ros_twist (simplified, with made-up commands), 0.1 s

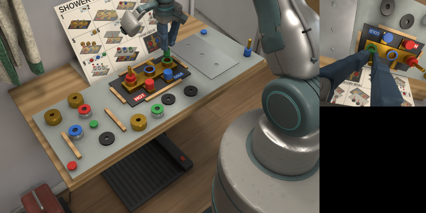R 577 -49 132, 0 1 -100, -5 100 1, 10. Camera -152 469 773, 57 -38 -73, -58 -81 -4

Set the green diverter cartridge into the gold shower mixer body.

twist: {linear: {x: -0.006, y: 0.001, z: -0.022}, angular: {x: 0.00, y: 0.00, z: 0.00}}
gripper: {position: 0.000}
